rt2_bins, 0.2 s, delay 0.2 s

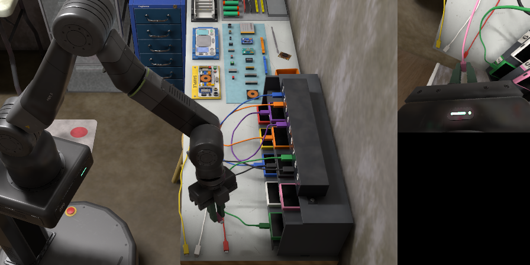R 607 -16 124, 18 -13 -97, 59 81 0, 12. Camera 757 -610 1158, -21 62 -76, 95 32 0

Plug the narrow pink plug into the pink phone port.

0 140 139 135 128 128 158 255
